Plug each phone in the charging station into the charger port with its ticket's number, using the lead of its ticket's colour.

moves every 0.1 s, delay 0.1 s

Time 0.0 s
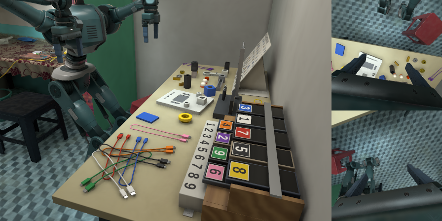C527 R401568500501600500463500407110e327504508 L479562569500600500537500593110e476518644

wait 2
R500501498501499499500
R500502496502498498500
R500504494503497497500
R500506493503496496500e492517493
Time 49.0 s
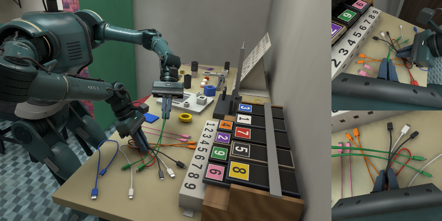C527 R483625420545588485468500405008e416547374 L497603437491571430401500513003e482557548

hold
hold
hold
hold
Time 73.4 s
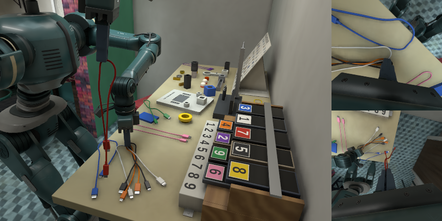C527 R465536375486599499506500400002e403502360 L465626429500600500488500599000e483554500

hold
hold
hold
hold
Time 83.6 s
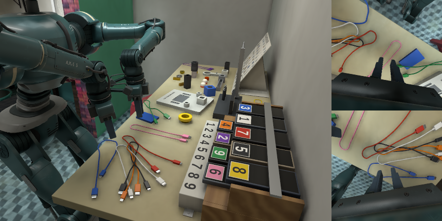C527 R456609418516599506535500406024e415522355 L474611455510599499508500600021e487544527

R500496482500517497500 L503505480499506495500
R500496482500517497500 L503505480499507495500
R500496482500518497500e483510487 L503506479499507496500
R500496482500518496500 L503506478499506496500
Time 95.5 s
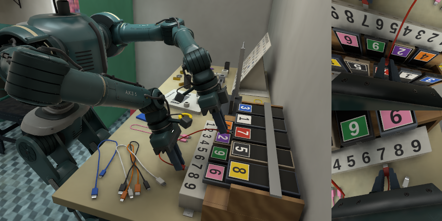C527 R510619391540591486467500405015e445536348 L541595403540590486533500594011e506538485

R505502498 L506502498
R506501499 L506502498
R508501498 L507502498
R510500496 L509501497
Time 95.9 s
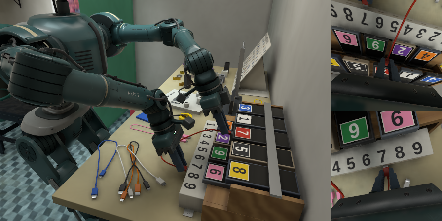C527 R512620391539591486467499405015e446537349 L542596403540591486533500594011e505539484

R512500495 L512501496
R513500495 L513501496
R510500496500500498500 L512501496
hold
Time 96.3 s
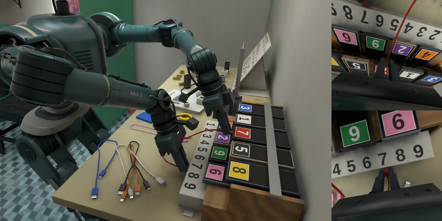C527 R513620391538592486468499405015e447537350 L543596402539591487533499594011e505540482

hold
R505500498 L505500498
R501499500500500498513 L501499499498500498513
L500499499
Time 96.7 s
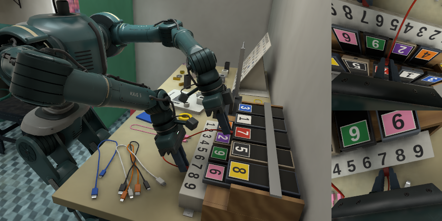C527 R513620391539591487468500405015e447537349 L543596402540591487533499594011e505540483

R499500500
R499500500
L500499500
R499496501 L498496500
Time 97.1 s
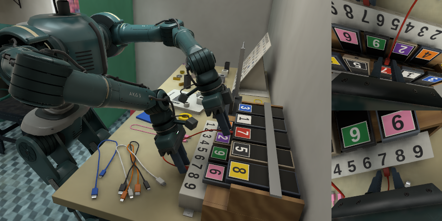C527 R513620390540591487468500405028e446537349 L543595402540590486533500594024e505539484

R496490503 L496491502
R493481508500499500500 L493487508
R491476514499497500490e498484502 L492486515500501500500
R492473526499495500500e504481507 L495492525500507500500
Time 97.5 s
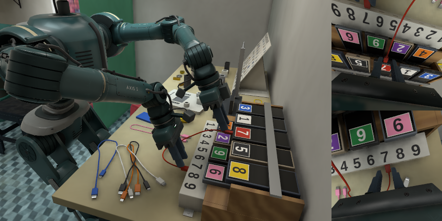C527 R511614393540591487469500405028e445535348 L541591404541590486533500594024e506537486

R494473536500494499500e511483513 L499500533500514500500
R499479544500496499500 L502507540500516500500
R503486548 L502511543500517500500
R506496549500502500500 L501516544501515501500
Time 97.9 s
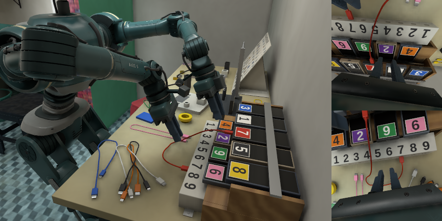C527 R510604409542590489475500403018e449528354 L540592420537590478551500586024e512534504

R508506548500505499500e536502540 L498519544501513501500
R507517545500509499500e536508545 L492522542500511500500
R504524541500512499500e532514544 L488523540500508500500
R501528533500511499500 L486520533500505500500
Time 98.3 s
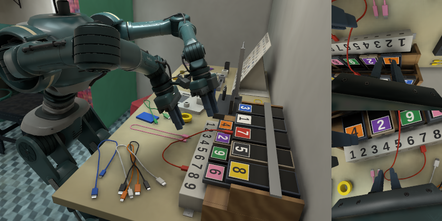C527 R513608430541590484465500406018e465529371 L538600438532590471566500575024e514538526

R500528524500509500500 L487517525
R499522513501505500500 L491512516501501501500
R499514506 L495507509
R499507502
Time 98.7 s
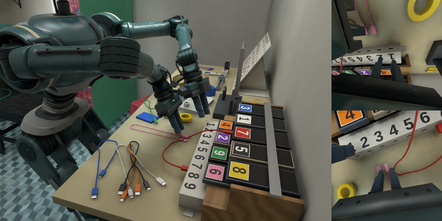C527 R513618438540590480455500411018e473537384 L534607448531590470569500572024e513541538

hold
hold
hold
R504504497500498501500
R507509494500496501500
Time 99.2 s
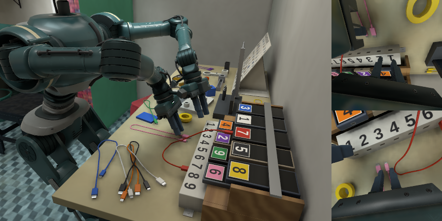C527 R513619439540590480455500411018e474539385 L533607449531591471569500572024e513541539

R506513495500496501500 L500500500
R502513498
R501509499
R500506500
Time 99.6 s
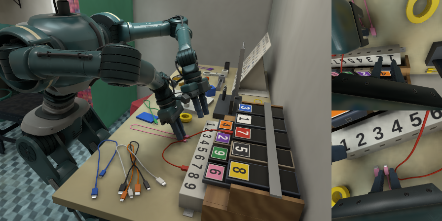C527 R515624437539590482460500408018e473541383 L533607449531591471569500572024e513541539

R499504499
R499504498
hold
hold
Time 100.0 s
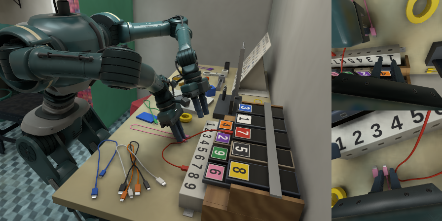C527 R515626437539590482460500409018e473543383 L533607449531591471569500572024e513541539

R500501499500500500482
hold
hold
hold
hold
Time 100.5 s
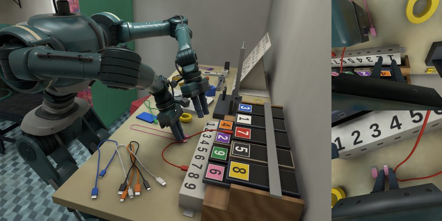C527 R515626436540590482460500409011e473543383 L533607449531591471569500572024e513541539

hold
R500495501e500495501 L501501501500499500500
R497489501e499489500 L501503502500498500500
R488481501500501500500 L498506503500495499500
R477476498500503500500 L494509502500491499500
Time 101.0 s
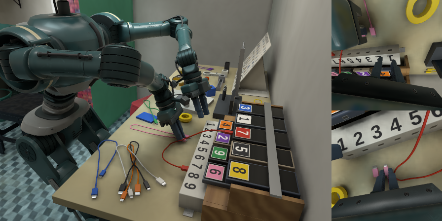C527 R515625436540590482460500408011e473541383 L534607449531591471568500573024e513541539

R466475490500507500500 L487510497499488500500
R460477479500511500500 L481511494500486500500
R464481467500512500500e482483472 L476511491500485500500
R471486458500512501500e477485468 L475511490500485500500
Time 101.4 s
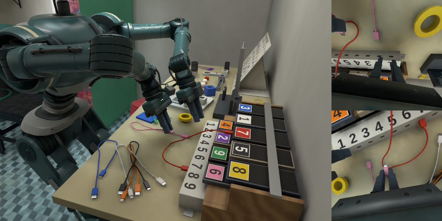C527 R500614432538590479451500413011e469534377 L528612448536590477555500584024e514544534

R482493452499513501500e474491464 L475513491500487500500
R493499452499512501500e474498467 L477514491500489500500
R499503460500510500500e478501475 L485512494
R501504472500507500500 L493508497
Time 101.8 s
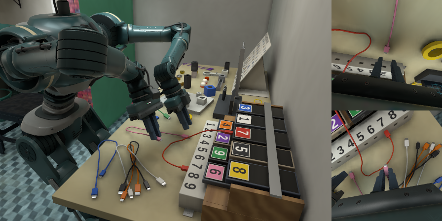C527 R492610413533590473436500423011e458530362 L518617444540590484537500593024e515548523

R501502486499504500500 L498504499
R500501495
L500500500
hold
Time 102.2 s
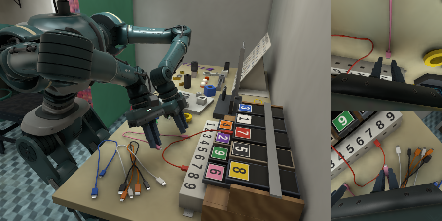C527 R492611405531590470431500428011e454530358 L516620444540590485536500593024e515549522

L500501500500499500500
L500504500500497501500
L499507501500494502500
L499510501501491502500
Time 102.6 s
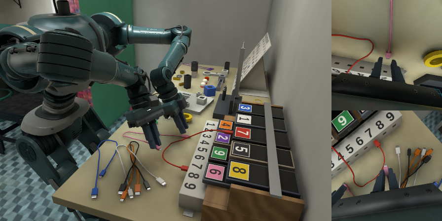C527 R492611405531590470431500428011e454530357 L516620444540590486534500594024e515550521

L499513501501491502500
L499512500500494501500
L500509500
L500506500
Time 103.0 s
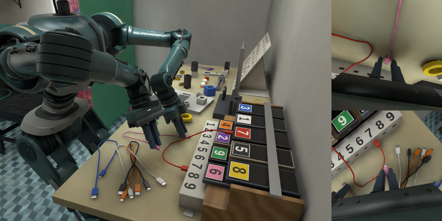C527 R492611405531590470431500428011e454530357 L516625444539592491523500597024e515553518

L500504500
hold
hold
L500501500500500501476
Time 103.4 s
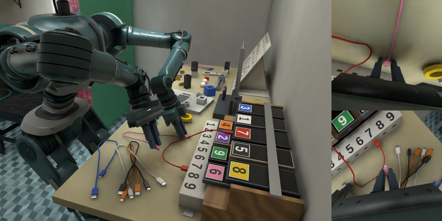C527 R492611405531590470431500428011e454530357 L515627444539591491522500597024e515554518

hold
L500501500500500500500
hold
hold
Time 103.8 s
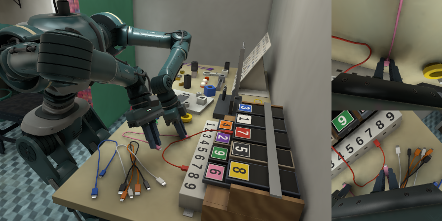C527 R492611405531590470431500428011e454530357 L515627444539592491522500597015e515554518

hold
R503489500 L500497499
R504478499 L500491498500501500500
R503469492500501500500 L501482495500503500500
R501465484 L502477489500505500500
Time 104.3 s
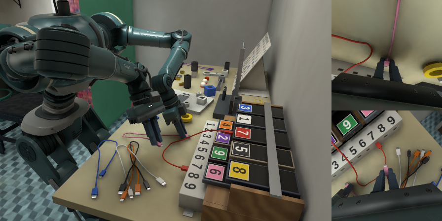C527 R493608405531590470431500428011e453528357 L515626444539592491522500597015e515553518

R501465475500498500500e468483482 L503475479500510500500
R501470468500494500500e461488478 L503477469500514499500
R506478464500490500500 L501483459500513499500
R512488464499487500500 L497491453499509499500
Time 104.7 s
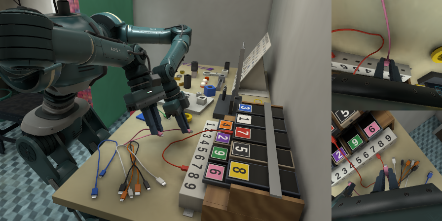C527 R493592395532590472434500425011e439521349 L517615435538591485536500593015e515547514

R517499469499486500500 L493499452499503499500
R520506476500485500500 L490505455499498499500
R521510483500484500500 L487509458499493499500
R520511488500485500500 L487511464499491499500
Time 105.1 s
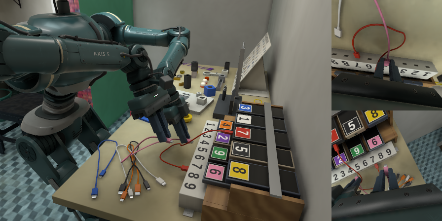C527 R499590383537590477448500415011e428525342 L514613417537591483543500590015e511548496

R519511490499489500500 L491512474500493500500
R518511492500492500500 L496512484500497500500
R513509495e505501502 L499509491
R508505497 L500506496
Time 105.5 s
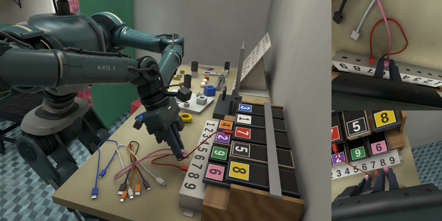C527 R507594377540590485465500406011e428529341 L510618403540591486533500594015e505552482

L501503499
R501500499
hold
hold
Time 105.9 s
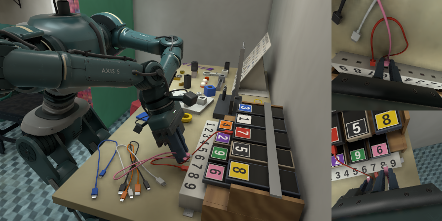C527 R511596376541590486467500405011e429529342 L510620402540591486533500594015e504553481

L494497502
L489494504
L486490505
L485487505
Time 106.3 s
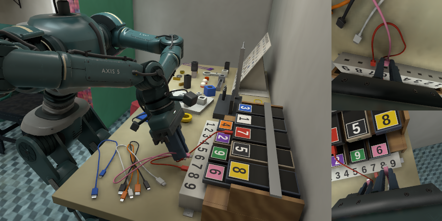C527 R511596376541590486467500405011e429529342 L508619402540590486533500594015e504553482

L488483505
L496482503
L505495499
L511510495
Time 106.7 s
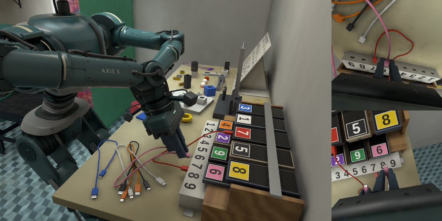C527 R510596376541590486467500405011e429529342 L504612404540591486533500594015e505549483

L513518494
L512517495
L510513497
L507509498
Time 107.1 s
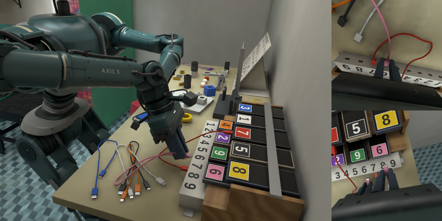C527 R510596376541590486467500406011e429529342 L509618402540591486533500594015e504552482

L503505499
hold
hold
L502499501
L504498502500500501500
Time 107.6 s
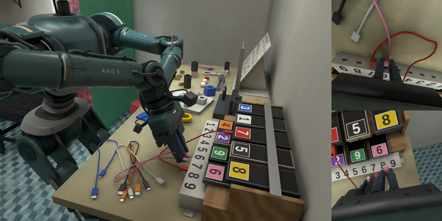C527 R510596376541590486467500405011e429529342 L510620402540591486533500594015e504553481

L504499501
L504500500
L505502499
L506502498
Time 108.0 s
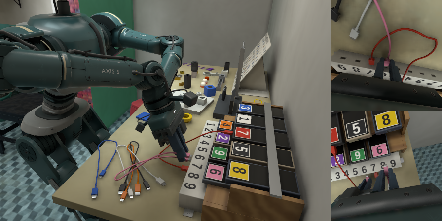C527 R510596376541590486467500405011e429529342 L512620402539591486533500594015e505553482

L505502498
L506502498
L509501497
L512500496
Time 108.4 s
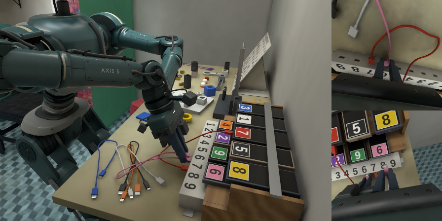C527 R510596376541590486467500405011e429529342 L513620402539591486533500594015e504554482

L514501495
L514501495
L512501496
hold
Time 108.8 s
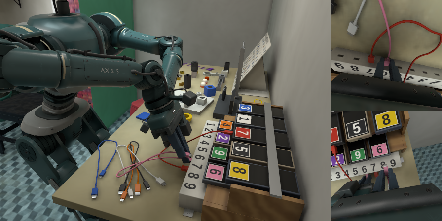C527 R510596376541590486467500405011e429529342 L515620401538592487533500594015e504554481

hold
L505500498
L501499499498500498513
L500499499
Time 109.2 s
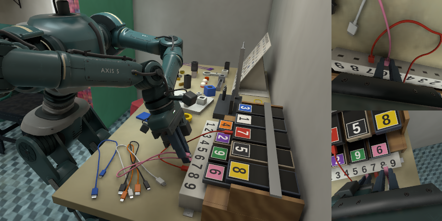C527 R510596376541590486467500405011e429529342 L515620401538591487533500594015e504554481

hold
hold
R500501500500499500500
R503502498500497500500 L499496500
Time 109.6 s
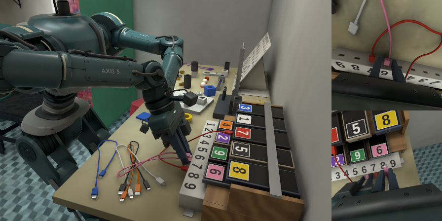C527 R511596376541590486467500405011e429529342 L515620401539591486533501594028e504553482

R506505497500495500500 L497490502
R511515500500495500500 L492484508500499500500
R515524503 L489480516500498500500
R513524506500502499500 L491476522
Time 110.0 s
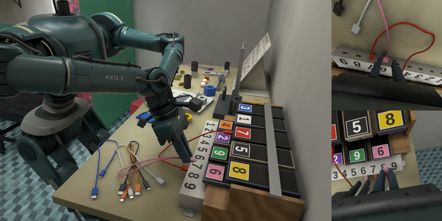C527 R514601376541590489473500404011e431531342 L512615403539591486532501595028e505551483

R508519507500506499500 L495475525
R504513505500505500500 L494481518501501500500
R502508502 L493489509501502500500
L495496503
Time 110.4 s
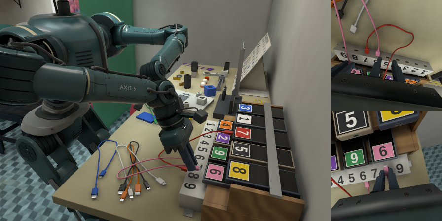C527 R517608378541590486468500405011e438534344 L510606412539591486532501595028e509544491

L498499500500500500500
R500500500
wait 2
R502499499
R505499497500501501500
